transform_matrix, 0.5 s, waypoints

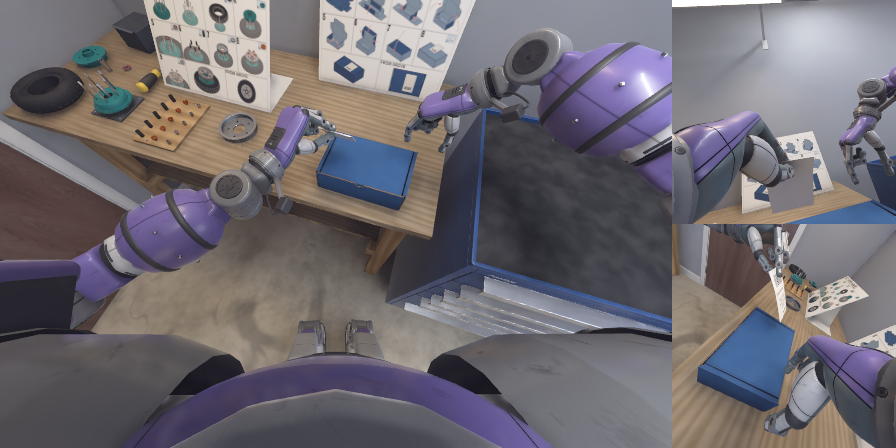R 477 -213 131, -2 -3 -100, 43 90 -3, 45, tips 15 6 124, 15 87 126, 6 44 74, -10 41 66. L 439 12 201, 54 -68 -50, -60 11 -79, 0, tips 16 -40 124, 17 -51 126, 6 -44 67, -10 -42 59. Base. Head 0 66. Camera 81 0 538, 41 0 -91, 0 -100 0
right matrix: -0.904 0.427 -0.017 0.477 0.428 0.903 -0.031 -0.213 0.002 -0.035 -0.999 0.131; gripper: 0.045; thumb: 0.015 0.006 0.124; index: 0.015 0.087 0.126; middle: 0.006 0.044 0.074; ring: -0.010 0.041 0.066
left matrix: -0.593 -0.599 0.538 0.439 -0.724 0.105 -0.681 0.012 0.352 -0.793 -0.497 0.201; gripper: 0.000; thumb: 0.016 -0.040 0.124; index: 0.017 -0.051 0.126; middle: 0.006 -0.044 0.067; ring: -0.010 -0.042 0.059
base: 0.000 0.000 0.000
head: -0.001 1.149

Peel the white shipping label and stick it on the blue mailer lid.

right matrix: -0.903 0.429 -0.013 0.476 0.430 0.902 -0.033 -0.213 -0.002 -0.036 -0.999 0.131; index: 0.015 0.088 0.126
left matrix: -0.597 -0.575 0.559 0.451 -0.726 0.092 -0.681 -0.084 0.340 -0.813 -0.472 0.181; thumb: 0.018 -0.044 0.123; index: 0.017 -0.046 0.124; ring: -0.010 -0.041 0.059
